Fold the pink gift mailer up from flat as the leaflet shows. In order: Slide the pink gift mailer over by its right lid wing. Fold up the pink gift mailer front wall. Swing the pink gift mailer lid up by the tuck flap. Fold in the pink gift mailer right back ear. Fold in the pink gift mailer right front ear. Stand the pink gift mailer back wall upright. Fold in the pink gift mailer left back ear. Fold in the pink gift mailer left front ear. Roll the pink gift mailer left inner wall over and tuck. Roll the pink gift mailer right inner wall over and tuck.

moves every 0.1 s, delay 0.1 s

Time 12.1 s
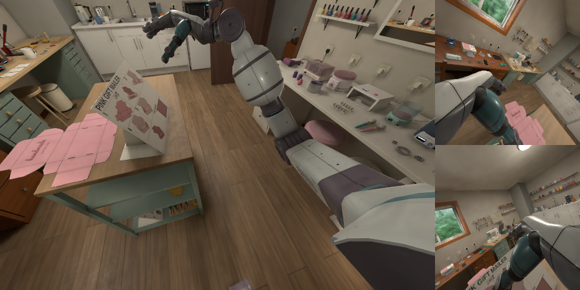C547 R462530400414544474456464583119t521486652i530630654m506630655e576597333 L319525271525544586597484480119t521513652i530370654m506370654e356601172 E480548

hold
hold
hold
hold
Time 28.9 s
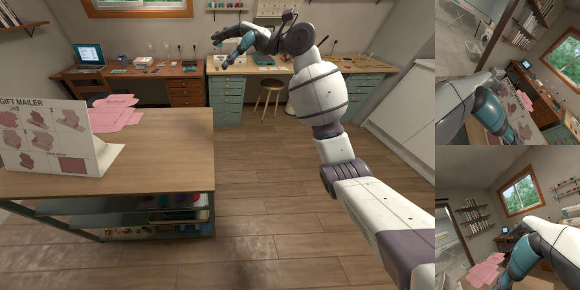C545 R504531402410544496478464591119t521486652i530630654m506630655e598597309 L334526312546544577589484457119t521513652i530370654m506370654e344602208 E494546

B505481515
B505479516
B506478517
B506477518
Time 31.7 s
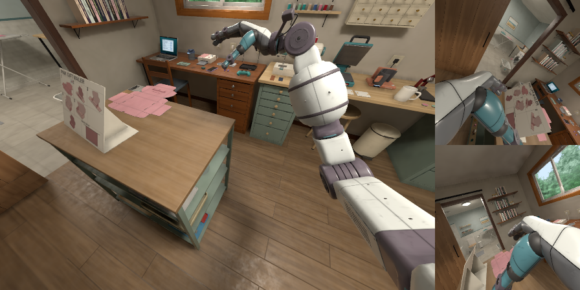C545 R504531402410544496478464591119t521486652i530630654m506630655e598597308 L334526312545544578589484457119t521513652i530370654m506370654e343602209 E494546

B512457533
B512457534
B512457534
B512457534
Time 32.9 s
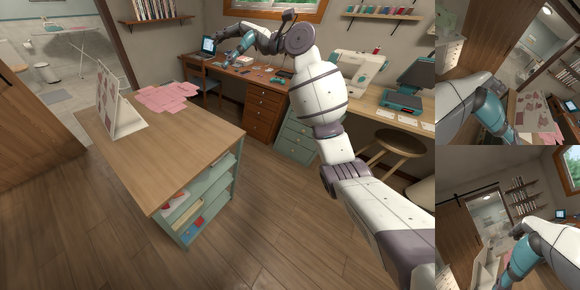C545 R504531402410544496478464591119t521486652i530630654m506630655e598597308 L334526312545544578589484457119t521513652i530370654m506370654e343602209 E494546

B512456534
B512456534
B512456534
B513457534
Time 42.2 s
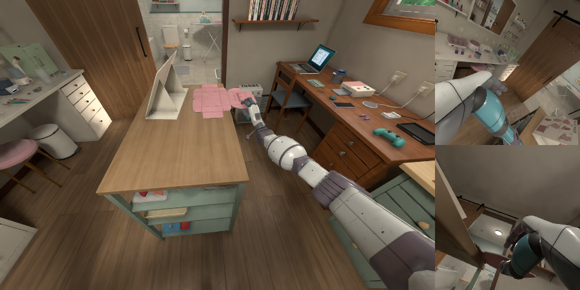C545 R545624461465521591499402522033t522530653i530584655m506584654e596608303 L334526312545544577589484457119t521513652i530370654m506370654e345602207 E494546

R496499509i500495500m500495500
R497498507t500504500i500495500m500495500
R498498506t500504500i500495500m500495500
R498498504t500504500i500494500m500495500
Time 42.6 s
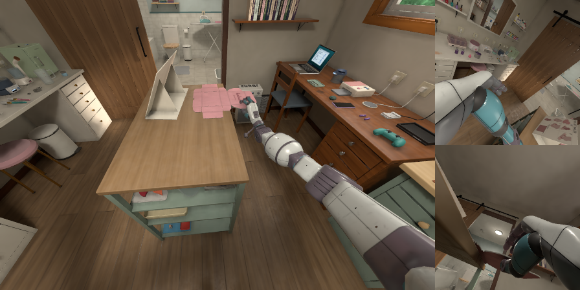C545 R543624465465521591498402522023t521534653i530578655m506578654e591606307 L334526312545544577589484457119t521513652i530370654m506370654e345602207 E494546

Rt500505500i500494500m500495500
Rt500499500i500494500m500495500
Ri500494500m500495500
Ri500494500m500495500
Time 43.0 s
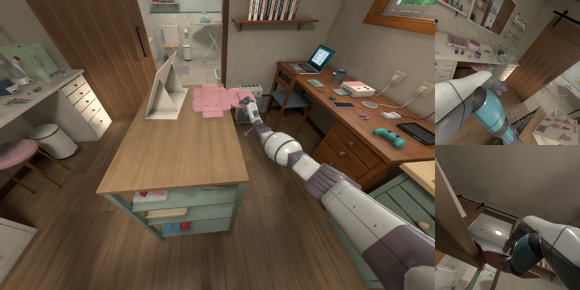C545 R543623466465521591498403522014t521537653i530571655m506572654e590605308 L334526312545544577589484457119t521513652i530370654m506370654e345602207 E494546

Ri500494500m500495500
Rm500495500
Rt500505500i500498499m500500499
R500500500t501510498i500496498m500500499
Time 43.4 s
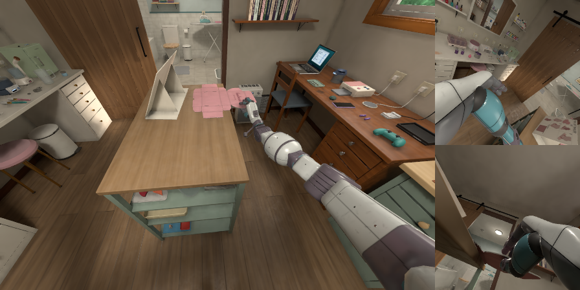C545 R543623466465521591498403522010t521535653i530565655m506566655e590605308 L334526312545544577589484457119t521513652i530370654m506370654e345602207 E494546

Rt501516496i500493496m500499498
Rt502517495i500491496m500497498
Rt501513496
Rt501513496i499490496m500496499
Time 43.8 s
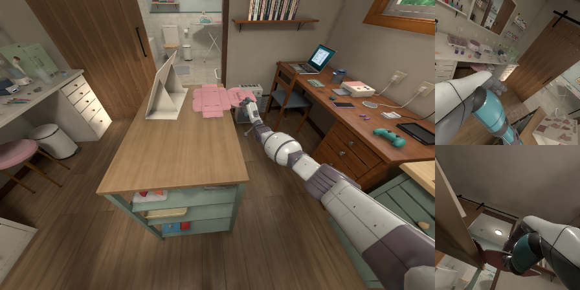C545 R543623466465521591498403522000t522544652i530562653m506565653e590605308 L334526312545544578589484457119t521513652i530370654m506370654e345602207 E494546

hold
hold
Ri500489496m500496499
R500500497t502514496
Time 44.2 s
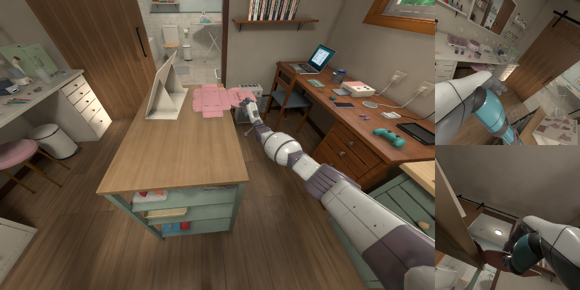C545 R543623466465521591499403522000t521543652i529562653m506564653e590605308 L334526312545544578589484457119t521513652i530370654m506370654e345602207 E494546

R502500483500499500500
R504500468e533513472
R506501458500499500500
R506499456500498500500
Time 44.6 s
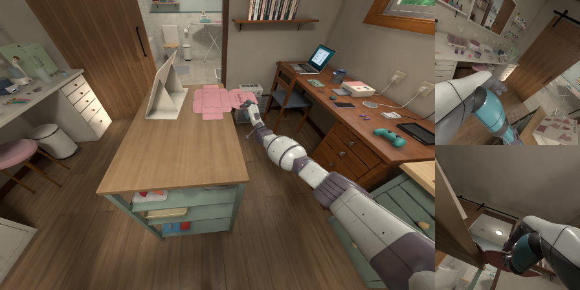C545 R544624457465522591498403523000t522543652i531561654m506564653e597608302 L334526312546544577589484457119t521513652i530370654m506370654e345602207 E494546

R505501456
R505500457
R504501457501498500500
R505500457e528505467
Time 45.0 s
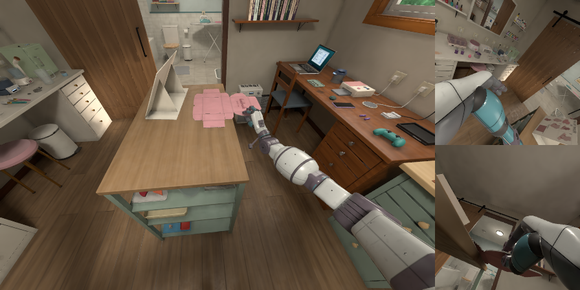C545 R545624439464522590498403523000t522543652i531561654m506564653e609615286 L334526312546544578589484457119t521513652i530370654m506370654e345602207 E494546

R505500457501498501500
R505501457500498501500
R505501457500498500500
R505501457500498500500
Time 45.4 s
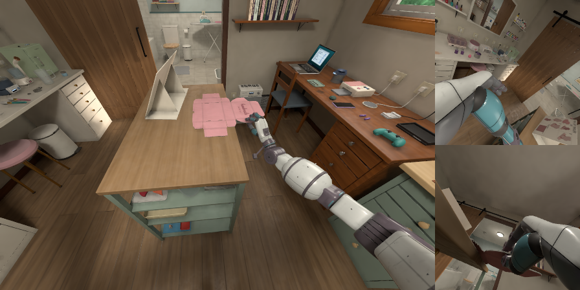C545 R547623421462522590498403523000t522543652i531561654m506563653e619618271 L334526312546544578589484457119t521513652i530370654m506370654e345602207 E494546

R506500457501498500500
R506500458501496500500e526490473
R507500462500492500500e532477483
R509500467500488500500
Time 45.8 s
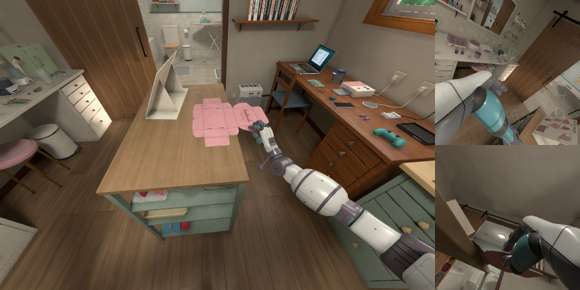C545 R549623404459522588497403522000t522543652i531561654m506563653e628617257 L334526312546544578589484457119t521513652i530370654m506370654e345602207 E494546

R509501471500484500500
R508501473500481501500
R506500474500480501500
R504500474500480500500
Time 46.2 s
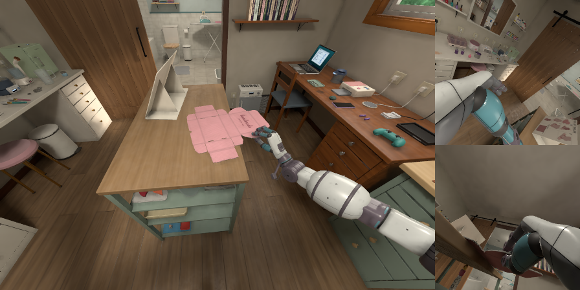C545 R550623391441521578493403521000t522543652i531561654m506563653e641604255 L334526312545544578589484457119t521513652i530370654m506370654e345602207 E494546

R501501475500480499500
R499501477500482500500
R499501486499488500500
hold
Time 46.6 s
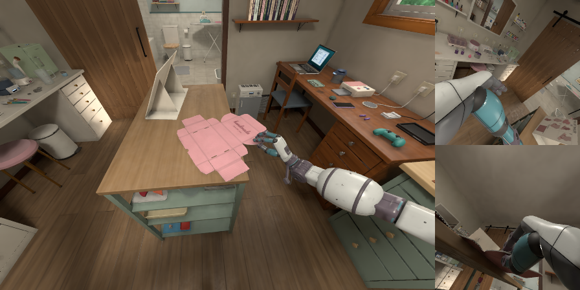C545 R549623380424521561488402518000t522543652i531561654m506563653e647593258 L334526312545544578589484457119t521513652i530370654m506370654e345602207 E494546

hold
Rt501514496m501496498
Rt500510497i499492497m501497498
R500500500t500503499i499498499m500499499
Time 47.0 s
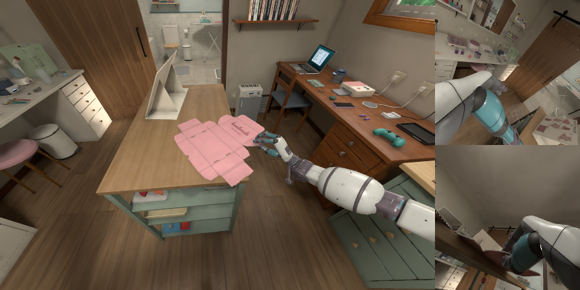C545 R550624380422522559487403519000t522543652i531561654m506564653e648592258 L334526312545544577589484457119t521513652i530370654m506370654e345602207 E494546

R500501500t500499500i500501500m499500500
R500502500m499501500
R500502500i500501500m500501500
R502501498t500500499i500501500m500502500
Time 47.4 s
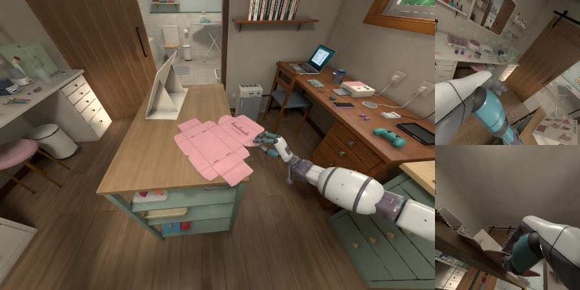C545 R550624380422522559487403519002t522541653i531562654m505564653e647592259 L334526312545544578589484457119t521513652i530370654m506370654e345602207 E494546

R506501496t500497500i500504500m500504500
R513500491t500492500i500512500m500510501
R519498486t500488501i500519501m500515501
R523496483t500488501i499518501m500516501
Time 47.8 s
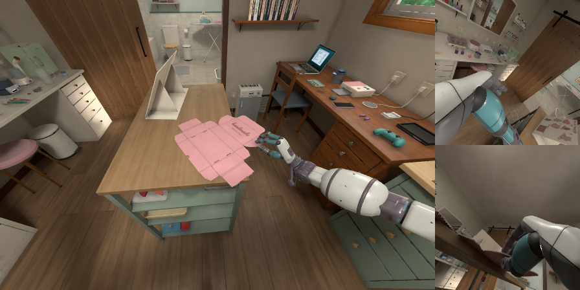C545 R553624377422522559487403519013t522536653i531570654m505571654e649591257 L334526312545544577589484457119t521513652i530370654m506370654e345602207 E494546

R524493483t500489500i499515500m500514500
R521488485t500489500i499512500m500512500
R517485488t500489500i500511500m500512500e513477492
R512486492t500488500i500511500m500512500
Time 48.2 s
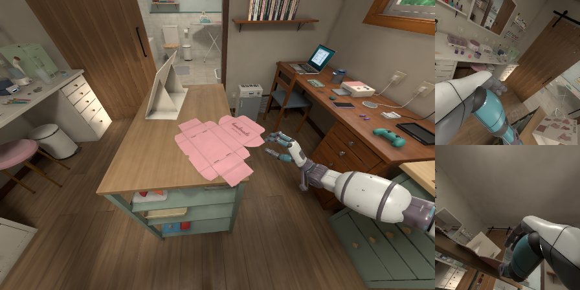C545 R562621370423522559487403519046t522522653i530589654m505589654e655584251 L334526312546544578589484457119t521513652i530370654m506370654e345602207 E494546

R507491495t500488500i500511500m500511500
R503496497t500489500i500511500m500511500
Rt500493500
Rt500498500
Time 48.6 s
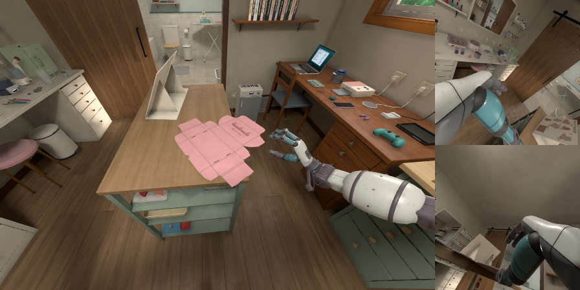C545 R565617368422522559487403519074t521509653i530603655m505603654e658578249 L334526312545544578589484457119t521513652i530370654m506370654e345602207 E494546

Rt500501500
Rt500502500
Rt500502500 Li498500500m500510500
Rt500502500 Li496500500m500537493
Li493500499m501565468
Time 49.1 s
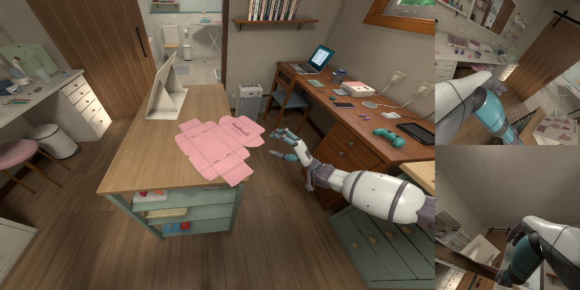C545 R564617368422522559487403519076t521509653i530605655m505606654e658578249 L334526312545544577589484457119t521514652i529370654m506376654e345602207 E494546

Li494500499m502562450
Lm503537448
hold
Li499500500
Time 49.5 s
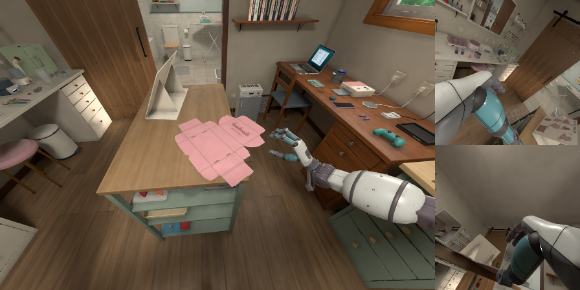C545 R564617368422522559487403519075t522510653i530605655m505606654e658578249 L334526312545544578589484457086t521514652i522371653m508444601e345602207 E494546

Lm500501496
hold
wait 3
Rt500497501i499505501m500492498
Rt500490501i496513501m501469485
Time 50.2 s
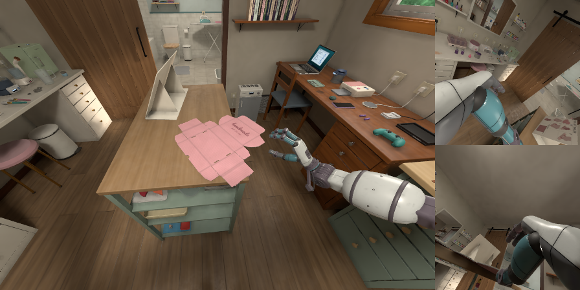C545 R564617368422522559487403519075t522510653i530605655m505606654e658578249 L334526312545544578589484457085t521514652i522371653m508446593e345602207 E494546

Rt500482500i493520499m502455463
Rt500480498i493518497m503460446
Ri495511497m502479456
hold
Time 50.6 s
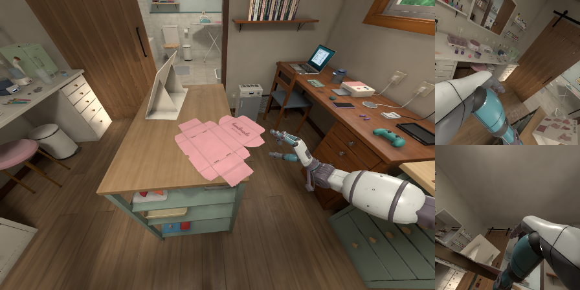C545 R564617368422522559487403519081t521490653i523627654m508557608e658578249 L334526312545544578589484457085t521514652i522371653m508446593e345602207 E494546

Rm500499491
hold
hold
hold
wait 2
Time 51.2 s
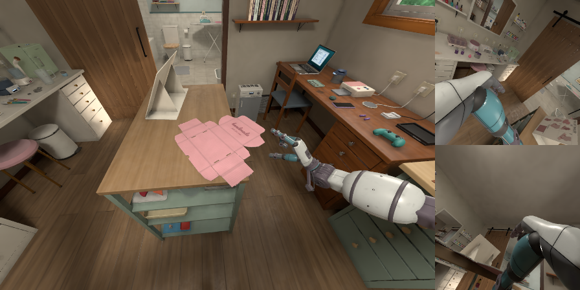C545 R564617368422522559487403519085t521487652i521629653m508555593e658578249 L334526312545544578589484457085t521514652i522371653m508446593e345602207 E494546

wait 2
R501493500499500498500t500501500i500491502 L507503504501503502500t500498501i500509502
R502483499498501496500t500505501i500488502 L515508509501507505500t500495501i500512502
R503466498495502493500t500508501i500486501 L529515518502512510500t500492501i500514501
R504453497493503491500t500510501i500488500 L541521525503517514500t500489501i500512500
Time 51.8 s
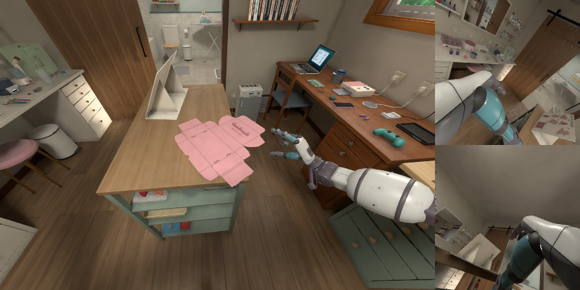C545 R565613368424526559484404521077t522490653i521619655m508555593e659575248 L338528314548545575587489451078t522511652i522381655m508446593e346603207 E494546

R503443498491503489500t500511500i500495500 L550525530505521516500t500488501i500511500
R498444500490503488500t500511500i500496500 L553527532505523516500i500510499
R483463508489503489500t500503501i500494501 L555528534505523517500t500495499i500511493
R466486518489503492500t500513501i501483500m500500497 L555528534505523517500t500494499i501509489
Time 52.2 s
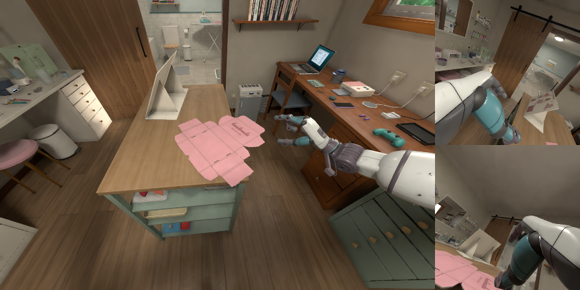C545 R565593368431545558471411535059t522503653i522611654m508555593e666554243 L359539326557553563569510428057t522498654i522395654m508446593e350610208 E494546

R450502525489502494500t500503500i500501500m500500501 L556528535505523517500t500491500i501505492
R442504528489501494500t500508500i500495500m500499500 L556527535505524517500t500491498i501502493
R435501525489500493500t500497499i499509500m500500502 L557526534505524517500t500490493e496497518
R432495521490500492500 L556526533505523517500t501490487i500500499e495494523
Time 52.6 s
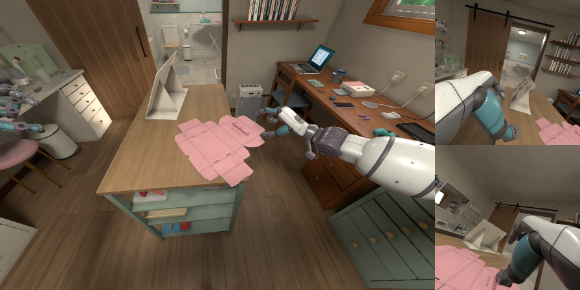C545 R545594378437559550464421549049t522509654i522604655m508554592e662563251 L382550338560565547538529412043t522488653i523403643m508446593e351610211 E494546

R430490515490499490500e467531552 L556527533505523517500t501490498i501507498m500500498
R432488511490499488500e463527553 L556527533506523517500t500503503i500501500m501500500
R441493505489499487500e464519550 L557527533506523517500t500501498
R454498502489501485500e467509545 L557526534505523517500t500496495i500502500m500500499
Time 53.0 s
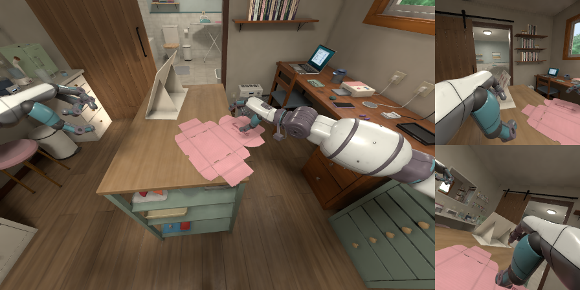C545 R518591384446574539453435559055t522506653i521609655m508555593e650574272 L406562350555576533499540409035t523482649i523407641m509446592e348606222 E494546

R467504497488503483500e470502540 L558526533505523517500t500484493i501511498m500500496e505494554
R475504494488504482500 L558526533505523517500t500500495i500498500m499500500e514499559
R481503491488505481500 L559527533505523517500m500500502e521502561
R484499489488505480500 L558526533505523517500e525501562
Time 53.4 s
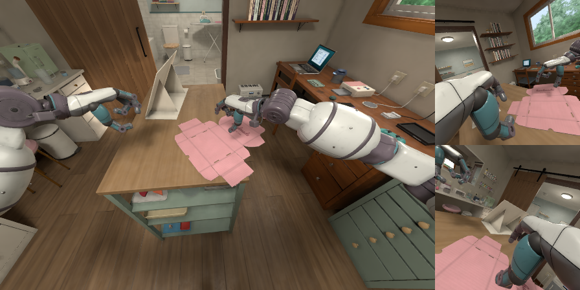C545 R506593382466590526443458571055t522506653i521609655m508555593e638576290 L429573362544587522461541418026t523474641i524409641m508446591e350602243 E494546

R488495486489505478500 L555527531505522516500
R492493483490505478500 L551529528505520515500
R496489481492505478500 L542532522504517512500
R499492482493505480500 L532535516503513509500
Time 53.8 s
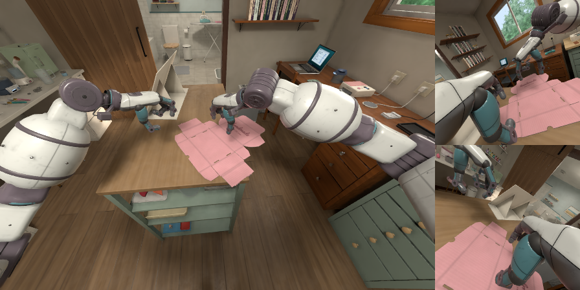C545 R503592376495599513440487579055t522506653i521609655m508555593e627570304 L450585373529594517430534437035t523480640i523404641m509446593e361603266 E494546

R500511487496504486500 L520540510502507506500
R500533494498502493500e492506503 L511543506501504503500
R501547498 L504544502
R501543500 L502540501
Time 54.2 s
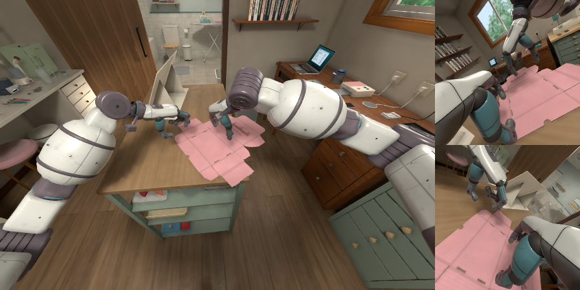C545 R504599371512599507443501582055t522506653i521609655m508555593e620568311 L457602377524596516422529445035t523480640i523404641m509446593e369607271 E494546

R500533500 L500529500
R500520500 L500515500
R500509500500500500500 L499505500
hold
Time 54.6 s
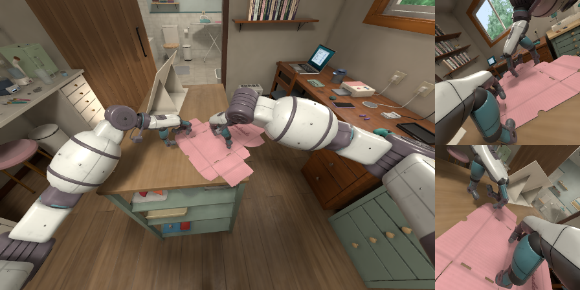C545 R504611371512599507443501582055t522506653i521609655m508555593e620574309 L457612377524596517422529445035t523480640i523404641m509446593e369611267 E494546

hold
hold
R500505499 L501504500
R500510498 L502510500
R501520497 L504519501
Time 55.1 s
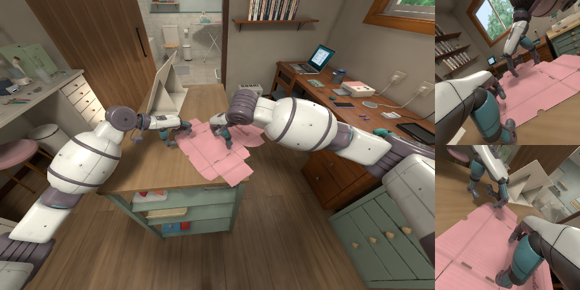C545 R504612371512599507443501582055t522506653i521609655m508555593e620574308 L457613377524596517422529445035t523480640i523404641m509446593e370611267 E494546

R501525497e502509494 L504524502
R501523498e502507495 L503523501
R500516499 L501516500
R500511500 L500511500
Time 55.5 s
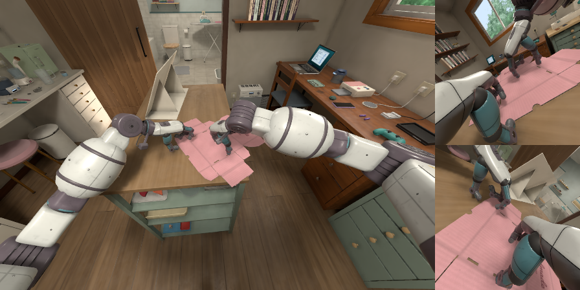C545 R504620370512599507443502582055t522506653i521609655m508555593e621578306 L459621378524596516422529445035t523480640i523404641m509446593e371614265 E494546

R500511500 L500509500
Ri501501500 L500509500
R500511501499500499500i502501500 Lt500502501
hold
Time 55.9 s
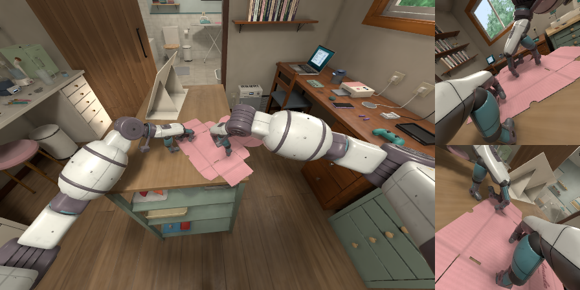C545 R504622371511599508443500582055t521507653i520609655m508555593e621579307 L459623378524596517422529445033t522478638i523404641m509446593e371615265 E494546

Lt501503502
Ri503501500 L501507503t502504503
Ri503501500 L504504505t502505503
L506501507
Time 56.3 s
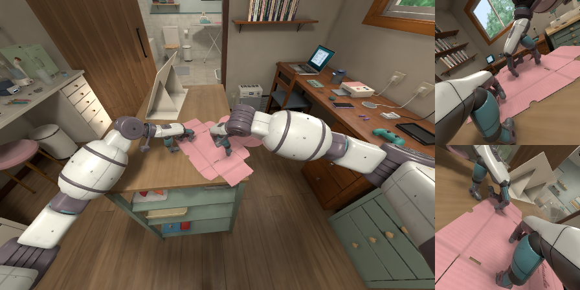C545 R504622371512599508443500582055t521506653i520609654m508555593e621579307 L459623378523596516422528445033t522478639i523404641m509446593e371615265 E494546

L508501507
Ri503501501 L508502507
Ri503501501 L508503507
L506502506
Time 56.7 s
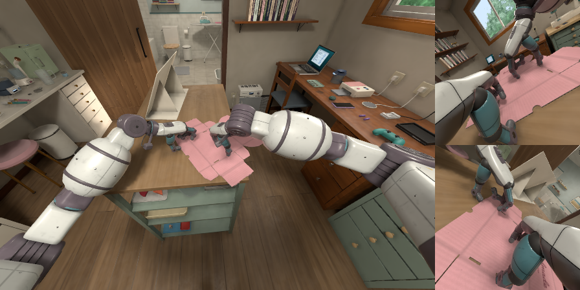C545 R504622370512599508444500583055t521506653i521609654m508555593e621579307 L461622380523596516422528445037t523483641i523404641m509446593e373615267 E494546

Ri504502501 L505501505t500499500
L504499504t500497500
Rt501500501 L504497503t500496499
Rt501500501 L503496502t500494498
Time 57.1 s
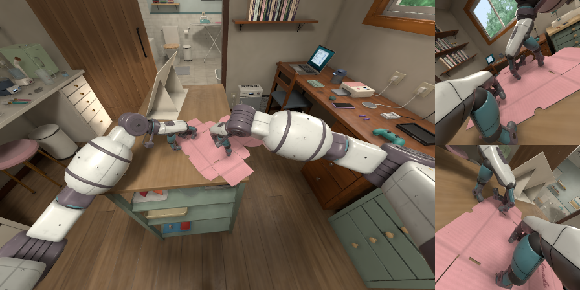C545 R504622371512599508444500583055t521506653i521609655m508555593e621579306 L462621381523596516422528445040t523485642i523404641m509446593e374615269 E494546

L500497501t500493497
Ri502501500 L498498499t500492497
Rt501507500i501494500m500500498 L496499497t500493497
Rt501516500i501485500m500499496 L495500496t500494497
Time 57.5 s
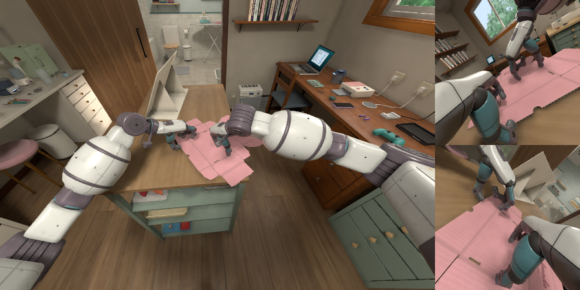C545 R504622371512599508444500583055t521506654i522609655m508555593e621579306 L461620380524596517422529445036t523481641i523404641m509446593e374614268 E494546

R501511500t501524498i502477499 L493501496t500497498
Rt501520499i502481500m500500496 L493504497500500500500t500502500
Rt501510499i502489500m501500496 L495508499t500503501
Ri501495500m501500496 L499512500t500503501
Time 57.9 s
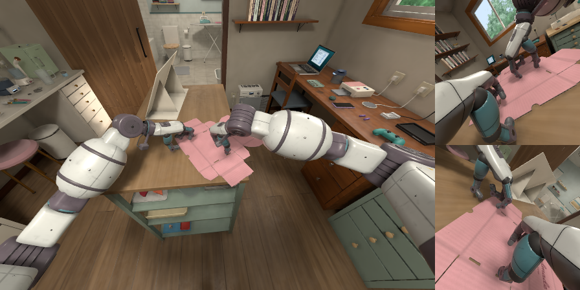C545 R504622370512599508443500582037t521519653i521599655m508554588e621579306 L459621378524596517422529445033t523478639i523404641m509446593e371614265 E494546

Rt501500500i501499500m500500496 L502509503
Rm500500496 L504504505
Rt501498500i501500500 L506502506t500501501
Rt501498500i501501500m500501499 L507501506
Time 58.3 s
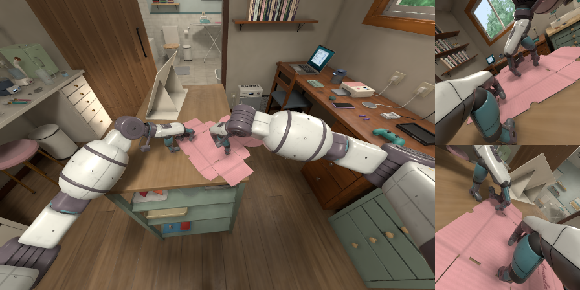C545 R504622371511599509443499582038t521518653i521599654m509554583e621579306 L459623379524596517422529445034t523479639i523404641m509446593e372615265 E494546

Rt501497500i501502500m500500502 L507501506
Rt500494500i500507500m500499509 L506501506t500501501
Rt500491500i501512501m500499509 L504498505
Rt500490500i501514501m500500508 L504495504
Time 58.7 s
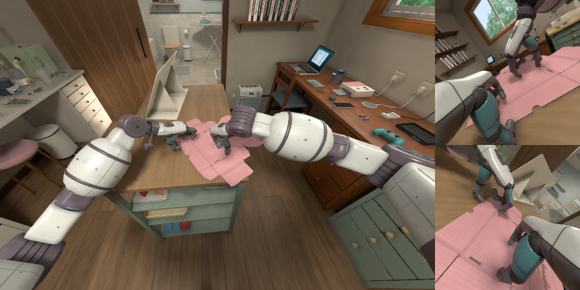C545 R504622371511599510443498582040t522516653i521600654m509553588e622579306 L462622380524596517422529445036t523482640i523404641m509446593e374615267 E494546

Rt500488500i501516501 L503493503501500499500
Rt499486500i501516500 L502491503502500498500t500497499
Rt499485500i501515499 L503488503503500496500t501496498
Rt500485500 L504484504504500494500
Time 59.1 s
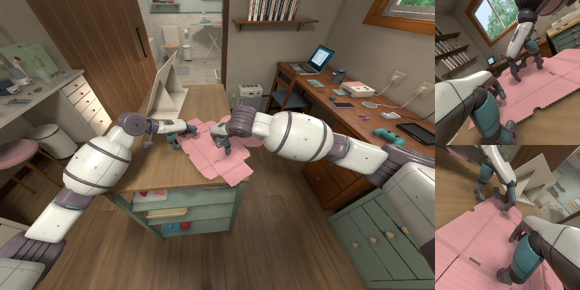C545 R504622371511599509443499582050t521513653i521614655m509554593e622579305 L462619380525595518422531446037t523482641i523404641m509446593e374615268 E494546

Rt500485499i502503499 L505481504505500492500t500496498
Ri502500500 L507480505506500491500
Rt501486498i503498500 L510481508506500491500t499496498
Ri503497501 L514484511505500493500t499496498
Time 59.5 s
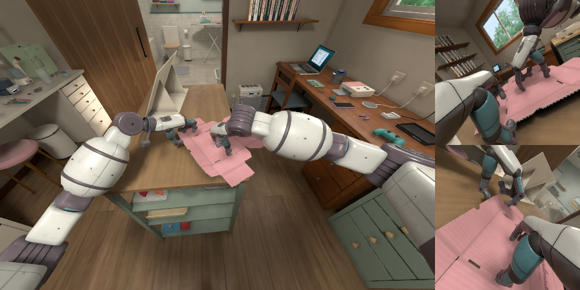C545 R504622371511599509443499582057t520508654i520617654m509554593e621579306 L465612382536590525426543448036t524481640i523404641m509446593e375617266 E494546

Rt501487498i503495501 L518488514t499496498
Ri503495501 L520493515500500500500
Rt501490499i503494501 L521498516497500504500
Rt501492499i504493501 L522505517495500508500
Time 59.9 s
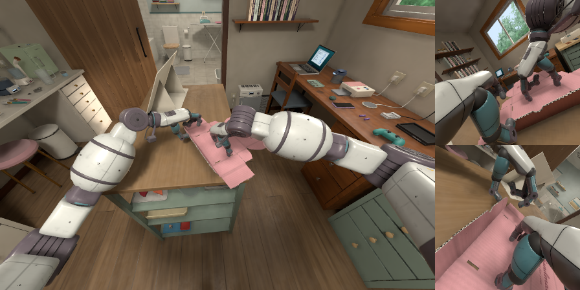C545 R504622371511599509444499583061t521502652i520615654m509554593e621579306 L472607387539588527428547449034t524479639i523404641m509446593e380618271 E494546

L522511518492500512500t499499500
Rt501494500i504492502 L522517517489500515500t498500501
Rt501495500i504491502 L520520515488500516500
Rt501496500i504491502 L517521512489500515500t499500501
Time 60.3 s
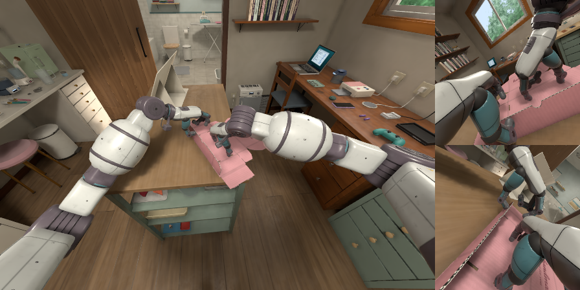C545 R504622371511599509444499583061t522502653i521614654m509554593e621579306 L479612392523596515421527445034t522479639i523404641m509446593e386612284 E494546

Rt501497499i504490501 L511517508493500510500
Rt500498499i504489501 L506511505497500505500
Ri504488501 L503507503499500502500t501499501
Rt499500500i504487501
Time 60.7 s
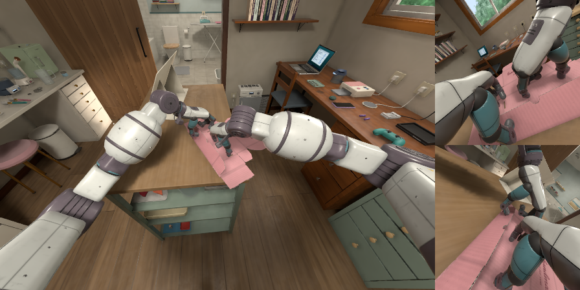C545 R504622371511599510444498583061t522502652i521614654m509554593e621579306 L483617395510599507418513443035t521480639i523404641m509446593e392607293 E494546

Rt500501500 Lt502499501
Rt500502500i503487501 Lt502499500
Rt501503500i503486501 L499504500i501502497
Rt501504501 L496504497500501499500t501500500i501505494
